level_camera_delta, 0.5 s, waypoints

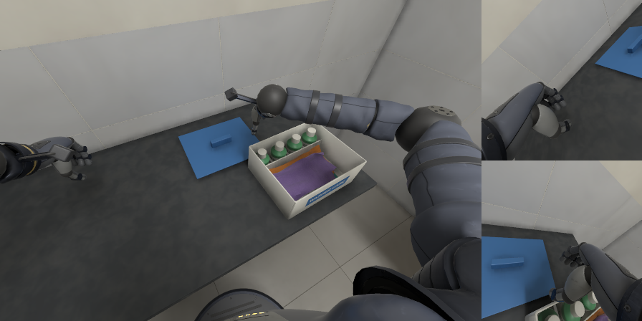R 51 441 540, -14 98 15, 18 -12 98, 62, tips 15 9 124, 21 85 125, 4 85 126, -12 86 121, -28 88 109. L -400 396 304, -3 99 13, 20 13 -97, 28, tips 15 -25 124, 21 -68 125, 4 -68 126, -12 -69 122, -28 -71 109. Base. Head -15 50. Camera 607, 0 77 64, 100 0 0

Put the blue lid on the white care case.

R443512523493466492511t500494500i500506500m500505500r500506500l500504499 L500500500500500500501t500501501i500500500r500500500l500500500
